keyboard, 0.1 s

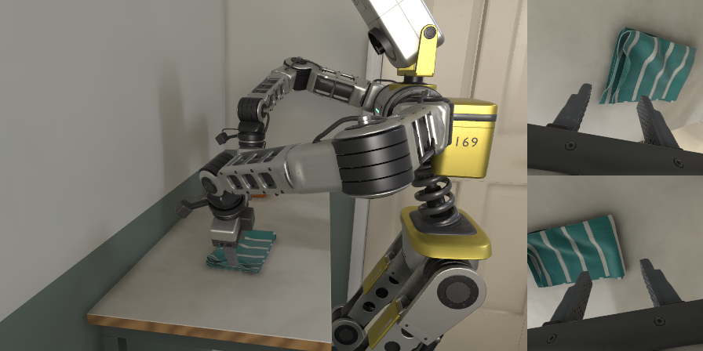R -29 303 952, -1 100 -3, 18 3 98, 61. L -51 359 743, 9 88 46, 16 -47 87, 58. Base. Camera 1227, 0 26 96, 100 -2 0

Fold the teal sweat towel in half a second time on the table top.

L> d2 r4 s1 k4 j1 z9
